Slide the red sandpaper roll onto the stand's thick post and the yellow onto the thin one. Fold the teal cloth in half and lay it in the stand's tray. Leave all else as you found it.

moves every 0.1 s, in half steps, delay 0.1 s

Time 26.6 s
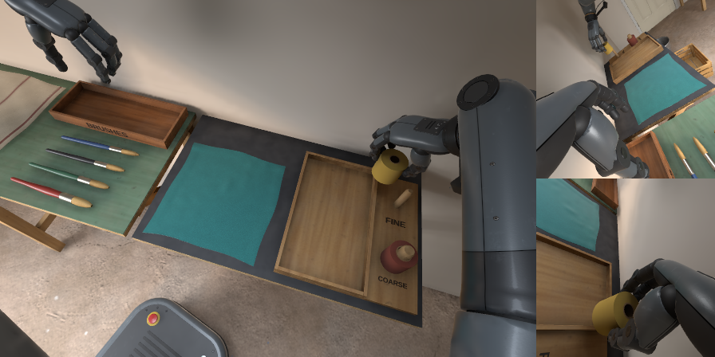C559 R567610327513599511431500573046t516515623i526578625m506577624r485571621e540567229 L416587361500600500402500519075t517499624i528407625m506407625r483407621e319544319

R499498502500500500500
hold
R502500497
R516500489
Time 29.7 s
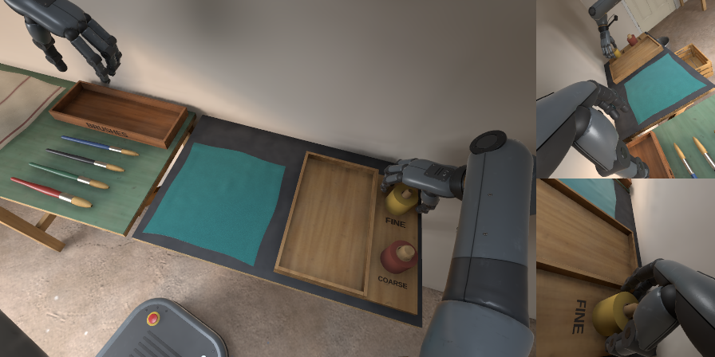C559 R581634320513599511431500573066t516505624i527588625m506588624r484588621e537574234 L416587361500600500402500519075t517499624i528407625m506407625r483407621e319544319

Rt501500500
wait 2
R498480499
R498456499
R497430498
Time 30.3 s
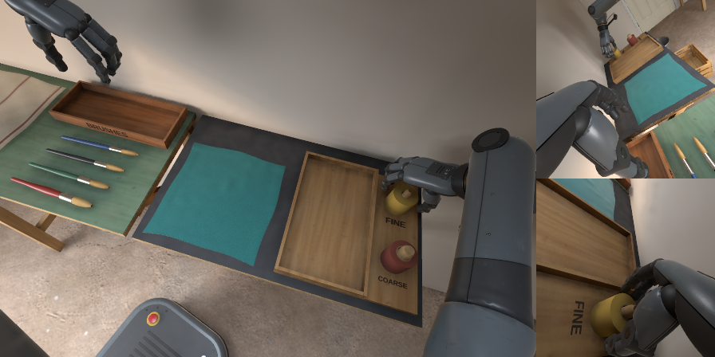C559 R581629321513599512431500573066t517505624i527588625m506588624r484588621e538573233 L416587361500600500402500519075t517499624i528407625m506407625r483407621e319544319

R488416496500498500500t500497500i500503500m500503500r500503500e513464480
R458430493499492502500t500496500i500504500m500505500r500505500
R427456489498488503500t500496500
R410482486495486504500i500502500
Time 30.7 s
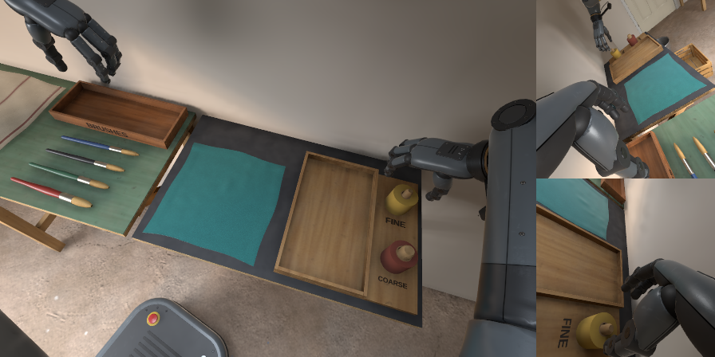C559 R572615319512599511428501569073t517502624i528591625m506592624r483592621e541568225 L416587361500600500402500519075t517499624i528407625m506407625r483407621e319544319

R403498485495486504500
R400506486496486505500
R400506486496484505500e502494471 L503502500
R400506486496484505500 L518510496
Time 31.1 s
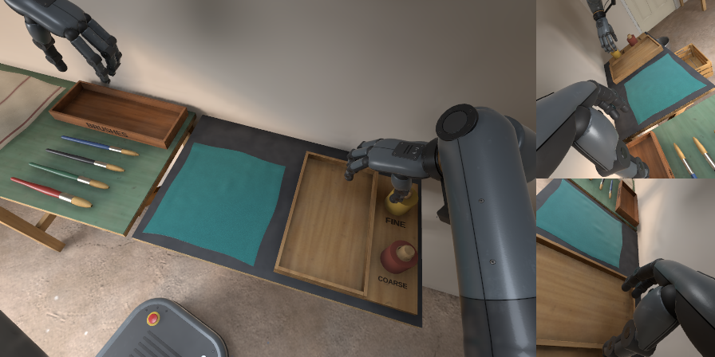C559 R547615316508599509419501559075t517501624i528592625m506593624r483593621e541567216 L416588361500600500402500519075t517499624i528407625m506407625r483407621e319544319

R401506487495484504500 L539522492500498500500
R401508487494484505500 L566534490500496500500
R403508488495484506500 L584544487500494500500
R401506487496484505500 L593550484501494498500
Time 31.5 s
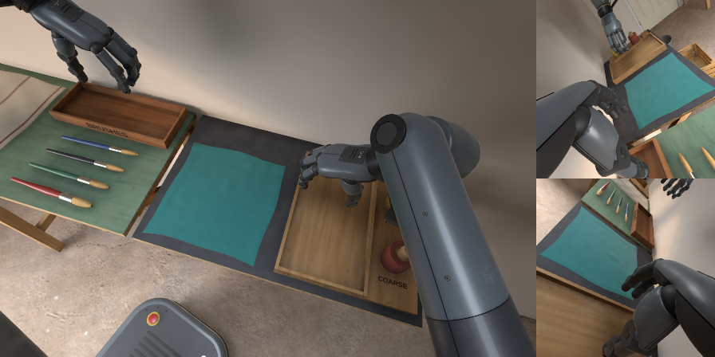C559 R528616313505600506414501550075t517501624i528592625m506593624r483593621e541568214 L428595359500600499401500516075t517499624i528407625m506407625r483407621e325556328

R400506486495486504500 L597550482501496498500
R400506486495486504500 L596550481501496498500
R401504487496484505500 L595550482501494498500
R401504487496484505500e498510519 L593552484501494498500
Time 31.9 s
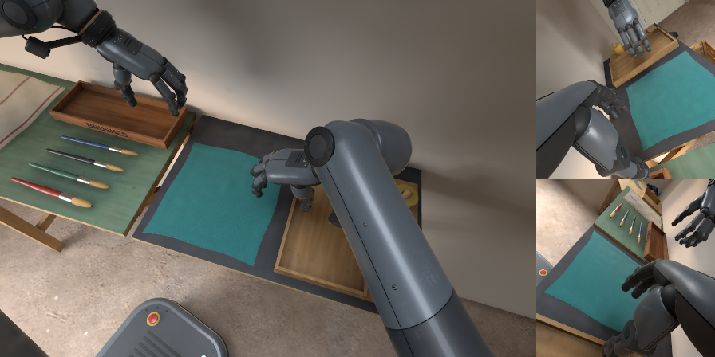C559 R503617310502600503408500539075t517501624i528592625m506593624r483593621e541570215 L452607355500600500401500512075t517499624i528407625m506407625r483407621e341570338

R401508487498484503500e497510523 L593552484501494498500
R401518487498486503500e496518525 L592556485500494497500
R406532488498488503500 L588562485
R420550489 L579572486501496498500
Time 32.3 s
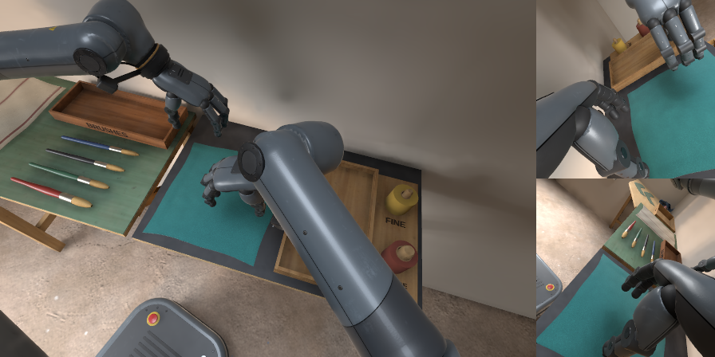C559 R484621307500600501405499530075t517501624i528592625m506593624r483593621e540574220 L470618351500600499400500510075t517499624i528407625m506407625r483407621e358580342

R432564490499496502500 L571576490
R446568491 L557578491
R459566494 L546574493
R477554497 L525562497
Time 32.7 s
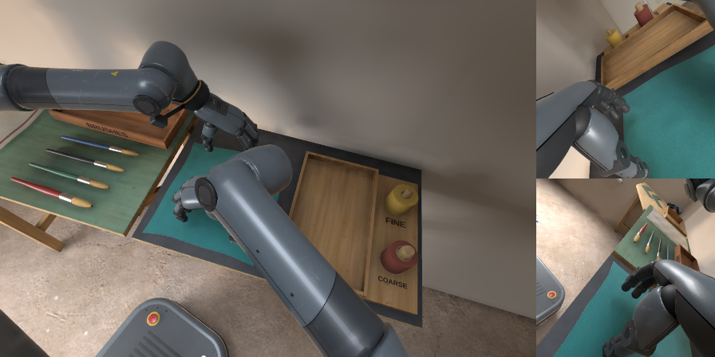C559 R472636305499600500404499528075t517501624i528592625m506593624r483593621e537583223 L483635349500600500400500509075t517499624i528407625m506407625r483407621e371589341

R491540498 L507546501
R498522499 L499526502
R500506500
hold
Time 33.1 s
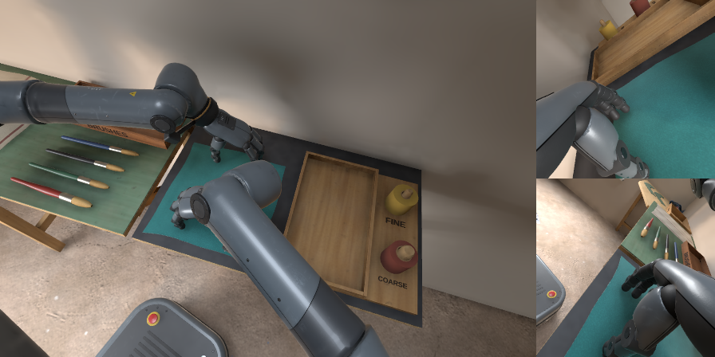C559 R470641305499600500404499528075t517501624i528592625m506593624r483593621e536585223 L484641349500600500400500508075t517499624i528407625m506407625r483407621e372591339

hold
R498500499 L498502499
R494502495 L494504495
R489504494 L492506494
R489506494 L491506493
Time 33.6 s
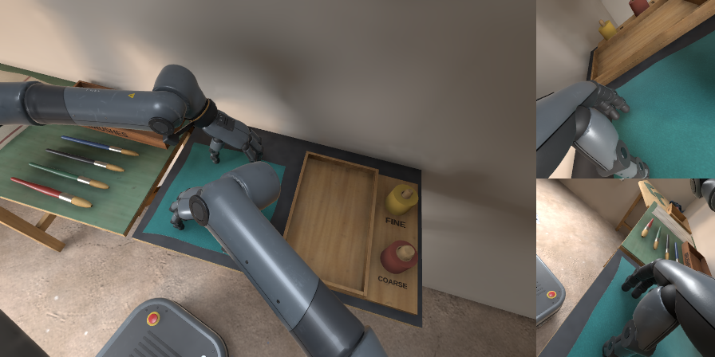C559 R469642304499600500404499529075t517501624i528592625m506593624r483593621e535586223 L483642348501600500400501508075t517499624i528407625m506407625r483407621e371592339

R494506495 L494506495
R497504498 L497506498
R498506499 L500504500
L500504500
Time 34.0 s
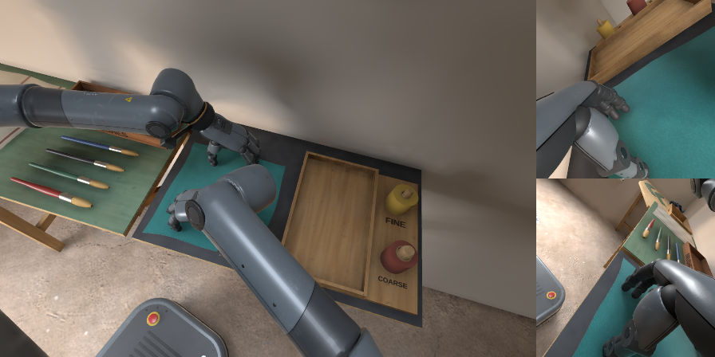C559 R468642304499600501404498529075t517501624i528592625m506592624r483593621e535586223 L482643348501600500400501508076t517499624i528407625m506407625r483407621e370592339

Rm500501501 L500506500t500497500i500502500m500501500r500505500
L500508500t500490501i500505501m500503500
Lt500484501i499509501m500505500r500505500
Rt500501500m500502501 Lt500485501i500506500
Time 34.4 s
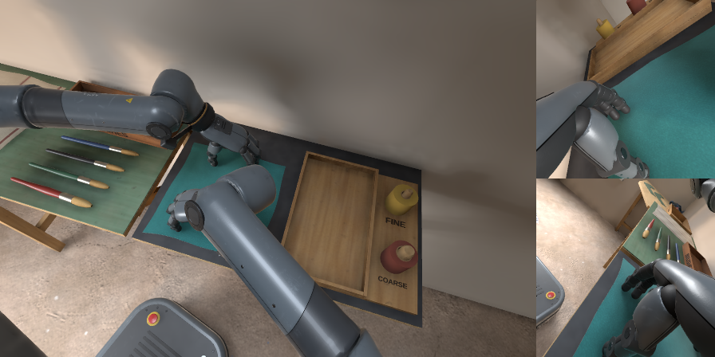C559 R468642304499600501404498529075t517500624i528592625m506591624r483593621e535586223 L482643348500600500400500508072t517498624i527411626m506409625r484412621e370592338

Ri500501500 Lt500488500
Rm500503501 Lt501491500r500502500
Lt501494500i500501500r500503500
Rt500501500 Lt500497500i500500499m500501500r500503500
Rm500504501 Lt500498500i500499500
R501504498499500502500t500506500i500495500m500495500r501493500 L502506501499500502500t501488500i500504500m500503500r500502500
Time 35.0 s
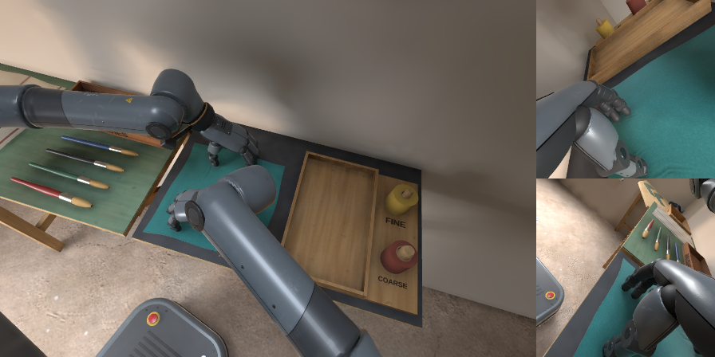C559 R468642304498600501404498529075t517501623i528592625m506591625r483593621e535586223 L482643348500600500400500508066t517496624i527414625m506413624r484416621e370592339

Rt500511500i499489500m500489500r501488500 Lt502473497i499512499m500508499
Rt500513500i499488500m500488500r501487500 Lt503460492i498521497m500512498r500502500
R498506499t501501500i499489500m500488500r501488500 Lt503461490i498522497m500514498r500505500
Ri499488500m500488500r501488500 L499506502t502470489i498521496m500516498r501510500
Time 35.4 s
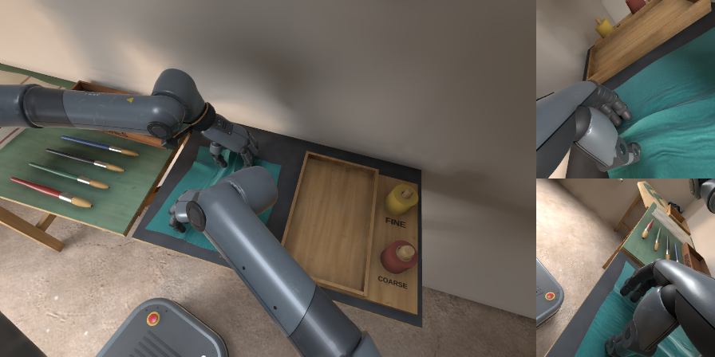C559 R468642304498600501404498529060t516506623i527581625m506583625r485579621e535586222 L483644348500600500400500508016t519460619i526431623m506424623r484418621e371592339

R500506500i499488500m500487500r501488500 Lt501484493i499517496m500515498r501514500
R503504500i499488499m500500499r501490500 Lt501491497i499514496m500513498r501514500
R506506499498500499500t501518500i500493499m500496499r500499500 L499504502t501491497i499515495m500510499r501512500
Rt502534496i499488496m500492497r500501500 L500506500t501492497i499515495r501508500
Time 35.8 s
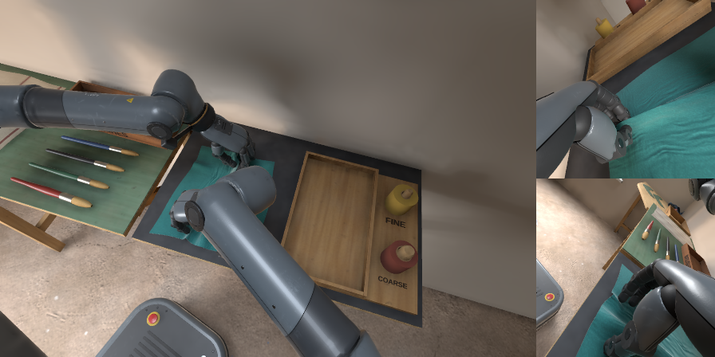C559 R468642304498600501404497529052t517505623i526569625m506577624r486567621e535586222 L482644348500600500400500508000t519451616i525437623m506438622r486435621e371592339

Rt503545491i499483494m500487497 Lt500496499i499513496m500506499r501506500
Rt504542489i499482494m500487497r500497500 L499508502t499500502i499511498m500504500r500505500
Rt503526490i499485496m500487498r501492500 L499508502t499505504i499507499m500501501
Ri499486496m500489498r501490500 Lt499508504i500506499r500503500
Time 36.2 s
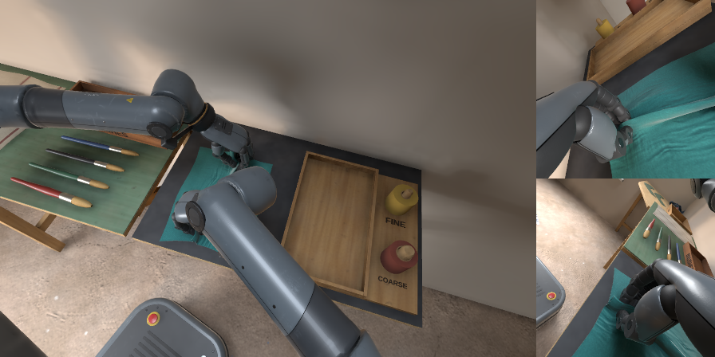C559 R468643304498600501404498529001t518541618i524556621m506561621r486566621e535586223 L483643348500600500400500508000t519453618i525439624m506441623r486442621e371593338

Rt502514494i499486496m500492499r501490500 Lt499507503r500503500
Rt502511496i499487496m500495500r501492500 Lt499507503i500503500m500500501
Rt501505499i499490498m500497501r501494500 Lt499506502i500501500
R500502500t500501501i499492499r500495500 L496508502t499512503i501494501m500493501r499491500
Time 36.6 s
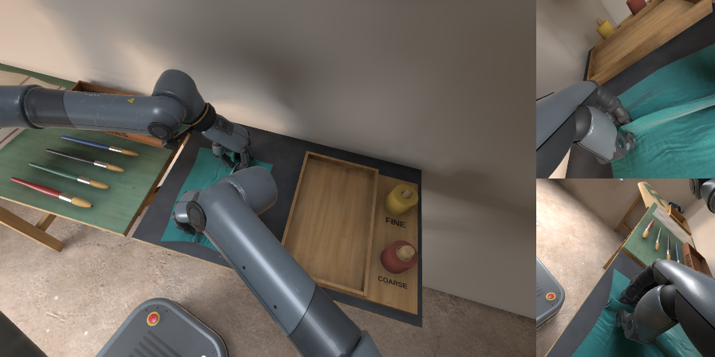C559 R468642304498600501404498529000t517539620i524555623m506556623r487554621e535586223 L483643347501600500400501508006t517463622i525440624m506441624r487444621e371593338

R500500500t500497502i500495500m500499501r500496500 L496508502i501493501r499491500
R502502501t500497502m500499501r500496500 Li501493501m500493501r499492500
Rt500497501i500497500m500499501r500497500 Lt499508501i501493501
R500500500r500497500 L502500501500500500500t499508501m500497500
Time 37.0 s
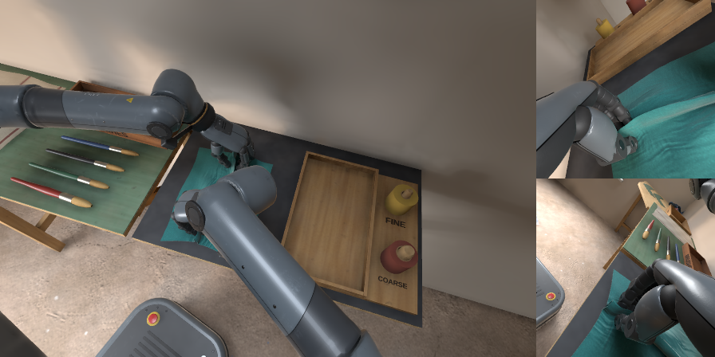C559 R468642304498600501404498529003t517534622i524551624m506555624r487550621e535586223 L482643348500600500400500508016t517468623i525436624m506436624r486435621e371592339

R500500500m500499500 Lt499509502i501494502m500497501
Rm500499500 L502502501t500507501
Rt501501500 Lm500501500
Ri500499500
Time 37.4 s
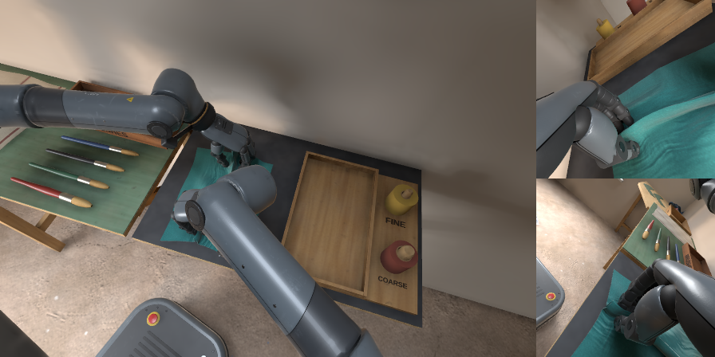C559 R468642304498600501404498529003t517533622i524551624m506554624r487548621e535586223 L483643348500600500400500508025t517474624i525433625m506433625r486435621e371592339

Lt500502500i500499500
Rt500504500i500497500m500499500 Lt500498500i500504500m500503500r500504500
Rt502515495i499491496m500495498r500499500 Lt500494500i499507499m500505500r501506500
Rt503528488i499483492m500491496 Li499507499
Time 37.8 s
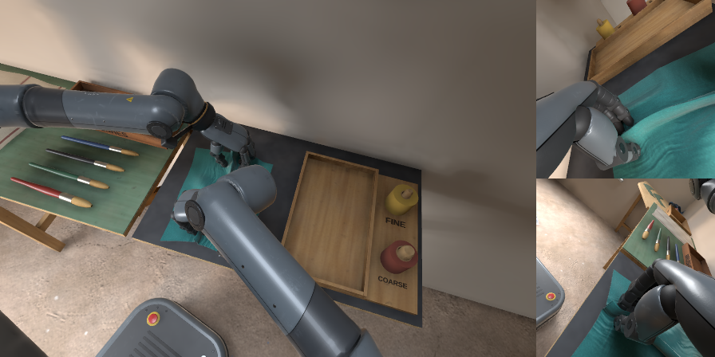C559 R468642304498600501404498529000t517534623i524550624m506553624r487548621e535586223 L483643348501600500400501508021t517473624i525434626m506437625r486438621e371592339

Rt505534483i498479489m500489495 Lt500494500i499508499m500505500r501506500
Lt500494500i499507500m500505500r501506500
Rt506533484i498477489 Lt500494500i500505500m500505500r501506500
Rm500489495 Lt500493500i499506500m500505500r501506499
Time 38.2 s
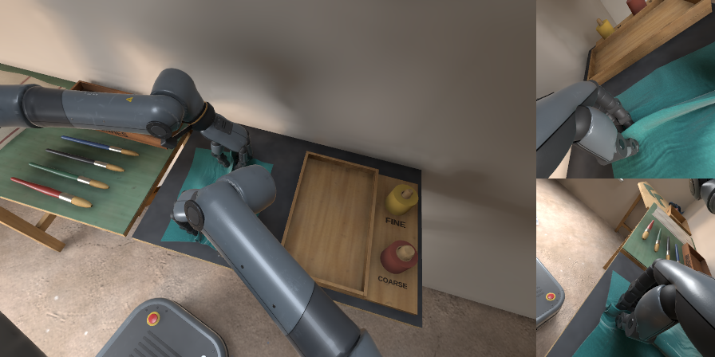C559 R468642304498600501404498529000t515537622i524551625m506551624r487547621e535586223 L482643348500600500400500508009t517468625i524443625m506444625r487446621e371592339

Rt506533483i498476488 Lt500492499i499507499m500505500r501506499
Rt506534483i498476488m500488495 Lt500491499i499506500m500505500r501506500
Rm500488494 Lt500491499i499506499m500505500
Lt500491499m500506500r500502500
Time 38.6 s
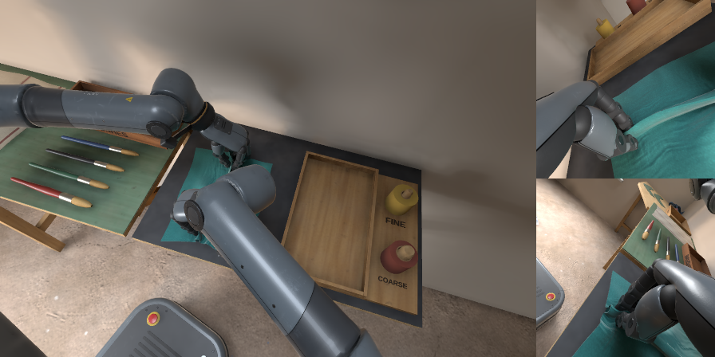C559 R468642304498600501404498529000t515536622i524550625m506550624r487547621e535586223 L482643348500600500400500508000t517465625i524449625m506448625r487452621e371592339

Rt507535482i498476487 Lt500491499
Lt502479493i499510496m500506497
Lt504464485i498519492m500510494
Lt507454476i498525487m500514492
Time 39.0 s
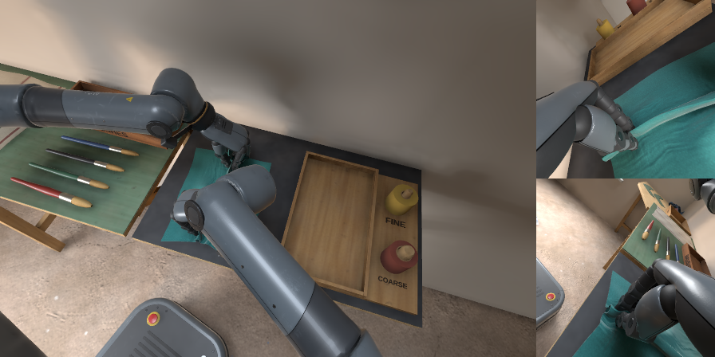C559 R468642304498600501404498529000t515536622i524550625m506550625r487547621e535586223 L482643348500600500400500508000t516464625i524450625m506449626r487453621e371592339

Lm500514492
hold
hold
R503488500 L500488500
R504470501 L500468500
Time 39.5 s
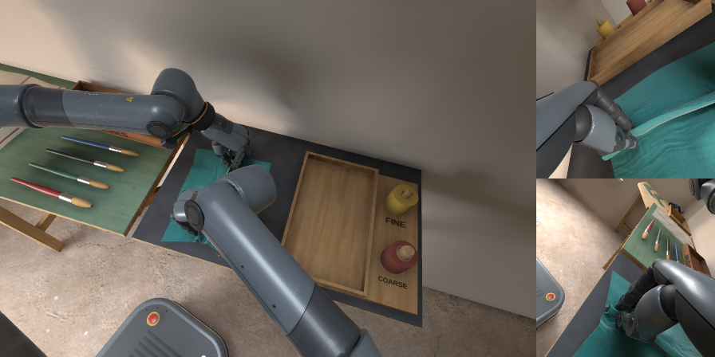C559 R468642304498600501404498529000t515537622i524550625m506550624r487547621e535586223 L482643348500600500400500508000t516463625i524449625m506449626r487453621e371592339

R503456502 L500452500
R500452500 L498446496
R498456499 L498450496t508457477
R500464500 L498460499t508458477
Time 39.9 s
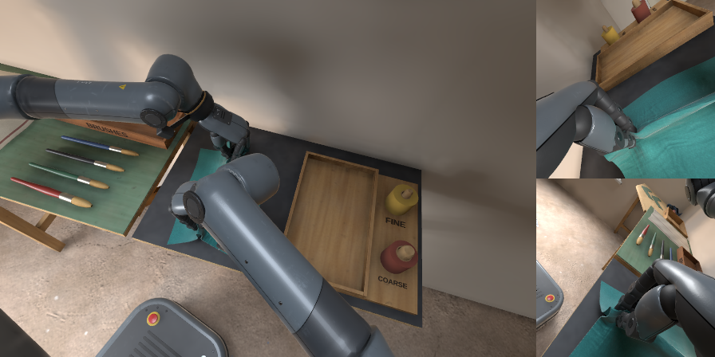C559 R469632304498600501404498529000t515537622i524550625m506550624r487547621e537582223 L483633348500600500400500508000t514461625i524449625m506449626r487453621e370588341

R500480500 L498480499
hold
hold
hold
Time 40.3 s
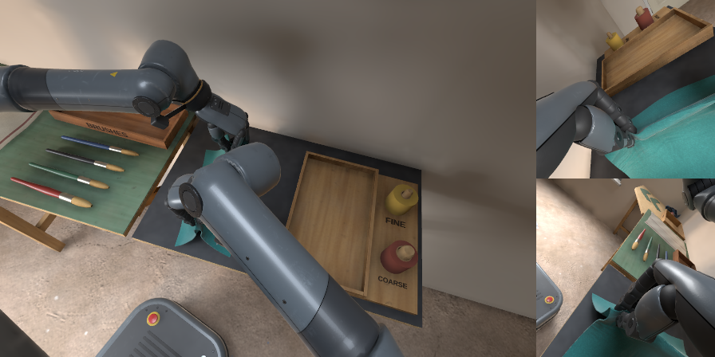C559 R469629304498600501404498529000t515537622i524550625m506550624r487547621e537581223 L482629348500600500400500508000t514460624i524449625m506448626r487453621e370587341

R504480498 L506480499
R510458497 L510456497
R518434496498502499500 L518432493500502500500
R527418491 L527418491500502497500
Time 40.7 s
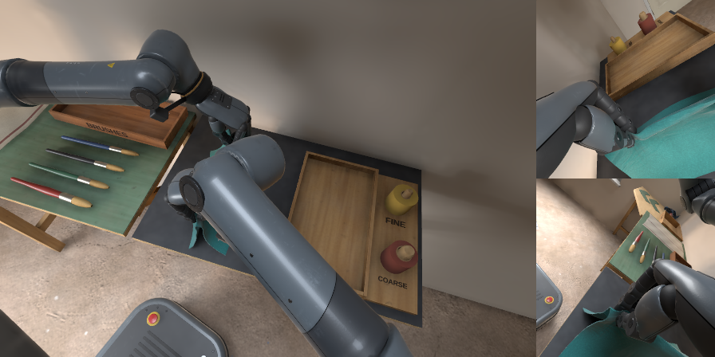C559 R471620304498600500404498529000t515537622i524550625m506550624r487547621e539577223 L484620347500600500400500509000t514460624i524449625m506448626r487453621e373584343

R548420487500502497500 L545418487499502494500
R568434484 L565432485501502493500
R583458481 L583456481500500490500
R594478479 L593478478499500489500
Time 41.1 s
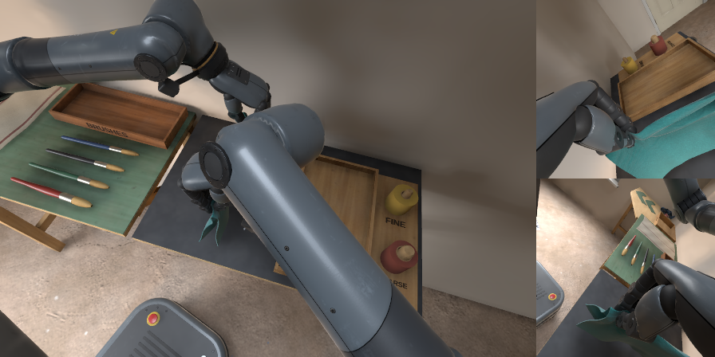C559 R487605300500600501405500530000t515537622i524550625m506550624r487547621e541567215 L501605343507600499401507509000t514460624i524449625m506448626r487453621e385579344

R600492479 L597492476498500486500
R602500480e497474458 L597500479498500486500
R600502479e497476462 L597504479498498486500
R600502479e496480472 L596502478501498486500
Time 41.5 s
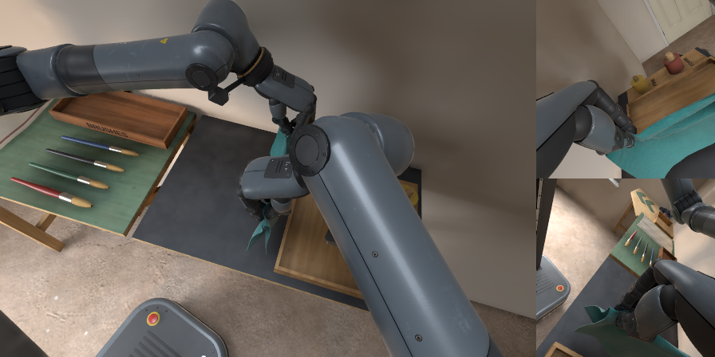C559 R507605296500600501405499530000t515537622i524550625m506550624r487547621e541562205 L520605339515599498402515509000t514460624i524449625m506448626r487453621e402579340

R600502479498498499500e498488480 L597504476501498486500
R600502479e498492486 L597504479499498484500
R600502479e499492492 L597504479499498484500
R599502480 L596504478499500484500
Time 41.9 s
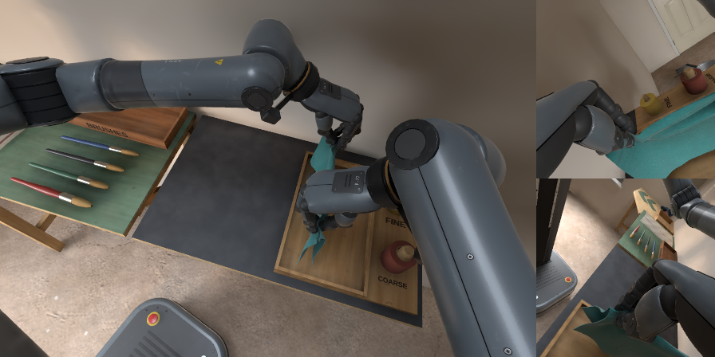C559 R532606290500600500404500529000t515537622i524550625m506550624r487547621e540559201 L544605334526597497404526508000t514460624i524449625m506448626r487453621e419577331

R596504481500498500500 L593506478499500484500
R586512481 L585514482500498487500e571468434
R558534487 L558536487500498490500e551474451
R526554495 L526554495e526490472
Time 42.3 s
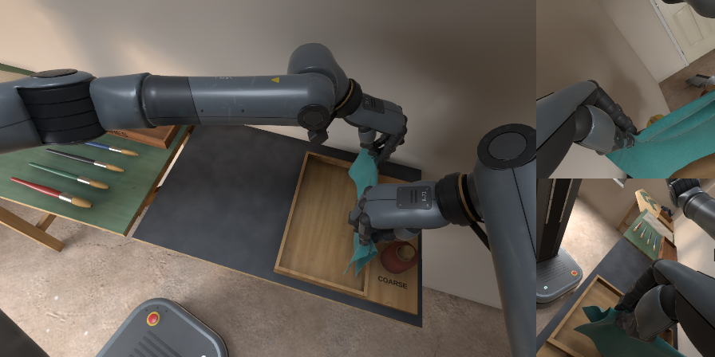C559 R548611287499600501404499528000t515537622i524550625m506550624r487547621e540561202 L560611330533594497406533508000t514460624i524449625m506448626r487453621e433571318

R498560503 L501562506e502504494
R480554510 L481556511e484510518
R467548510 L466550514e466520534
R459540511 L460540512e458526538
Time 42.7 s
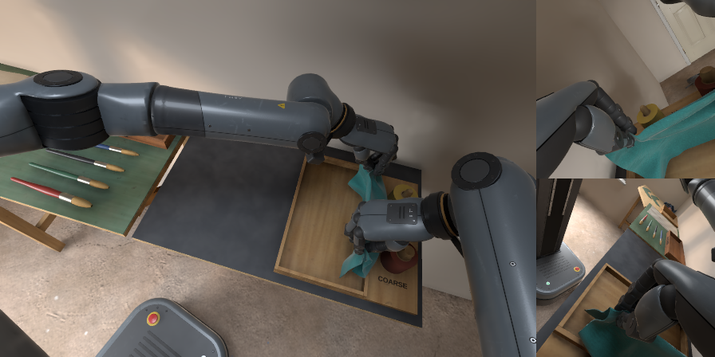C559 R543623288500600500404500528000t515537622i524550625m506550624r487547621e540566203 L556622332534594498406534507000t514460624i524449625m506448626r487453621e431574321

R459534511 L457536513e456528537
R457532513 L457534513
R457534513 L457534513
R457534513 L457534513
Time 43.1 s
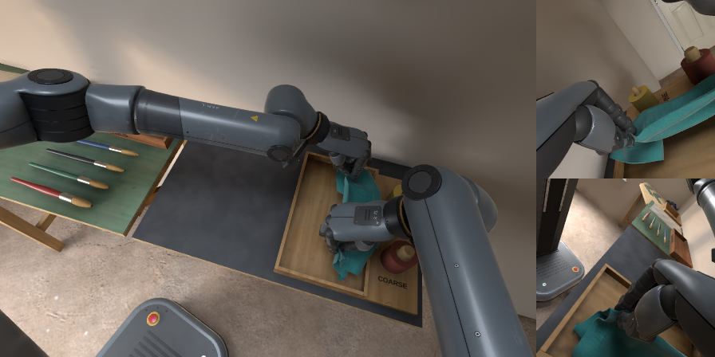C559 R534630291500600500404500528000t515537622i524550625m506550624r487547621e539569204 L546630335534594498406534508000t514460624i524449625m506448626r487453621e421580328

R457534513 L459534514
R457532513500500500500 L460532512
R464528510 L463528512
R471524508 L470524510
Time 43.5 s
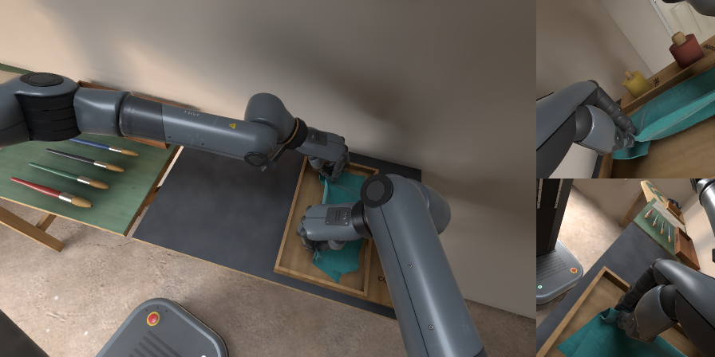C559 R525637294500600500404500528000t515537622i524550625m506550624r487547621e539574205 L538637338534594498406534507000t514460624i524449625m506448626r487453621e413585332

R482514504 L484514505
hold
hold
hold
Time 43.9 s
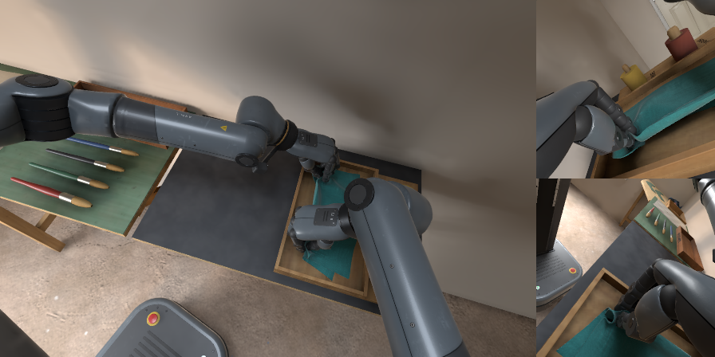C559 R524638294500600500404500528000t515537622i524550625m506550624r487547621e539575205 L537638338534594497406534508000t514460624i524449625m506448626r487453621e411586333

R500500500t506535483
Rt506530487i498480490m500492495r500503500 Lt508465482i498520490m500511493r500497500
Rt503511496i500500499m500504499r499508500 Lt505487493i500503497m500498497r499492500
Rt502491501i501515500m500515500r498517500 Lt503511499i501486501m500486499r498482501
Rt502485502i502518501m500519501r498519501 Lt503519500i502482501m500481500r498480500
